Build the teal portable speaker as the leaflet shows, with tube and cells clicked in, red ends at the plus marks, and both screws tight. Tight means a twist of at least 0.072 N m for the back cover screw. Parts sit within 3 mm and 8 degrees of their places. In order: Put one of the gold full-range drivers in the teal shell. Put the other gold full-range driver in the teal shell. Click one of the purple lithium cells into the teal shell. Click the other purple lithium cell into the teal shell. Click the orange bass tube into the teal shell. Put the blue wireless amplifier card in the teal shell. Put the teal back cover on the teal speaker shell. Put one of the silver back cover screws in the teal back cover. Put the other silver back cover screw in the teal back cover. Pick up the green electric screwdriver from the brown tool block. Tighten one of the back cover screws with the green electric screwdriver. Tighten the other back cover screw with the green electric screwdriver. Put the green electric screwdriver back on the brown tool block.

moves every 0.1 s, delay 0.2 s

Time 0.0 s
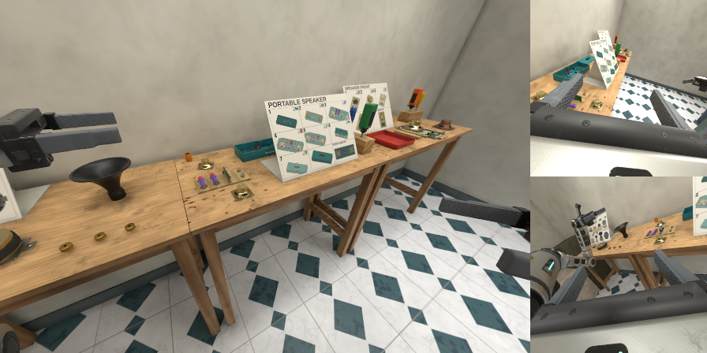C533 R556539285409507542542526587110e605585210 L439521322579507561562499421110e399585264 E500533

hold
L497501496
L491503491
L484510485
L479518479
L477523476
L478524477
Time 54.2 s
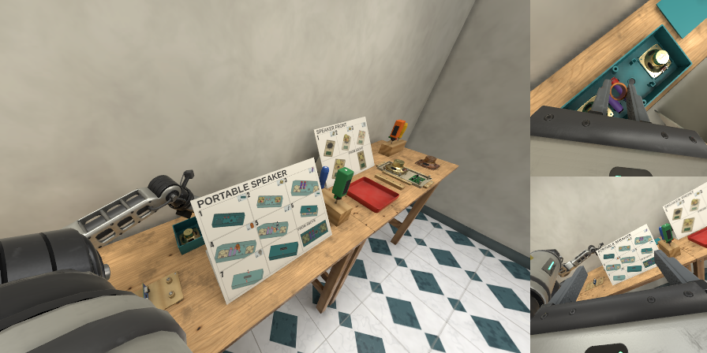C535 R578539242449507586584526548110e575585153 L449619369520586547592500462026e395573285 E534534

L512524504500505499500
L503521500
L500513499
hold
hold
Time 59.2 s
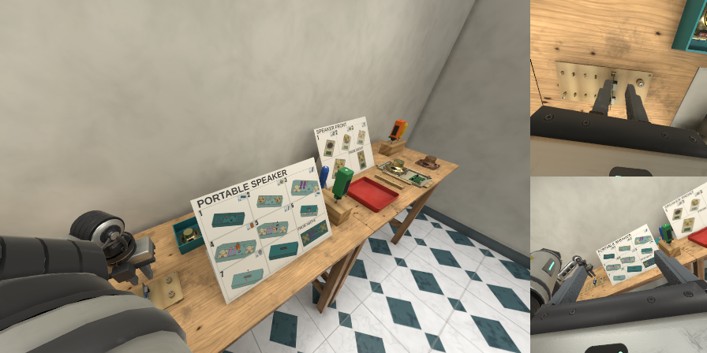C535 R578539242449507586584526548110e575585153 L417624306498600503587500549024e399576234 E534534

hold
L500500500499500500500
L500500500
hold
L500501500
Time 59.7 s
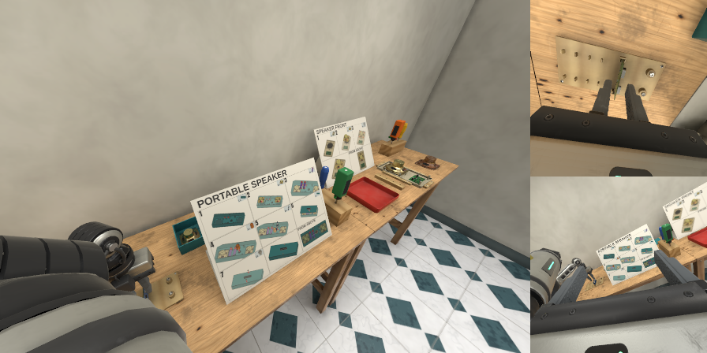C535 R578539242449507586584526548110e575585153 L419627302500600500584501554024e400577233 E534534

L500507500
L499512499501500499500
L499512499
L500510499
L500507501
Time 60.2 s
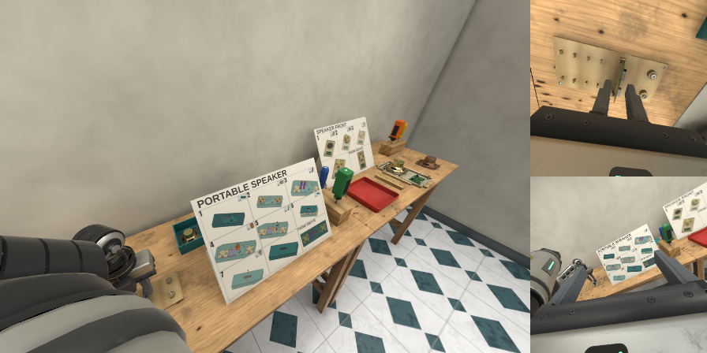C535 R578539242449507586584526548110e575585153 L419630302500600500584500554024e401578232 E534534

L500504501
hold
hold
L500500500500500500476
hold
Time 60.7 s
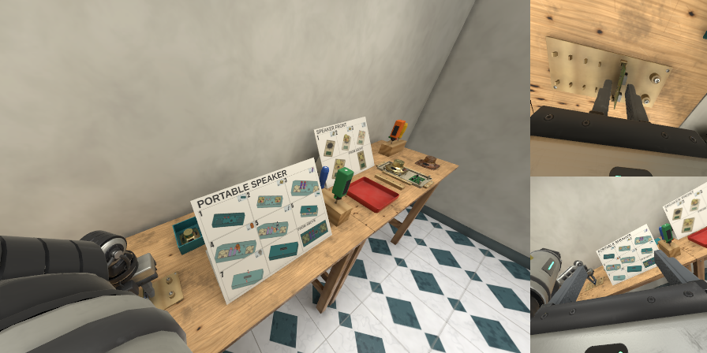C535 R578539242449507586584526548110e575585153 L419633302500600500584499554024e402578232 E534534

hold
hold
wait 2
L500490500
L501479502
L504474513
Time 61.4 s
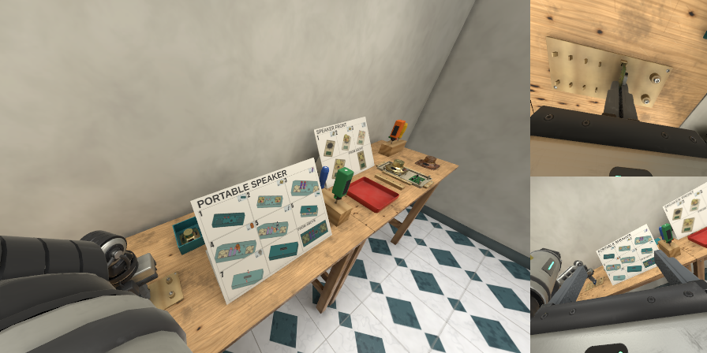C535 R578539242449507586584526548110e575585153 L419631302500600500584499554002e401578232 E534534

L508475526
L511482539
L513490546e483499560
L515496549e480486563
L517498549e487483561
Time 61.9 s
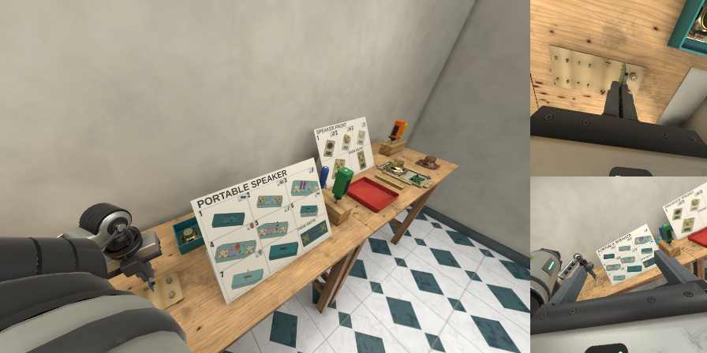C535 R578539242449507586584526548110e576585153 L423621315500600500584499554002e395579253 E534534

L520499547e498488557
L522500546
L525500545
L528499543
L531499540
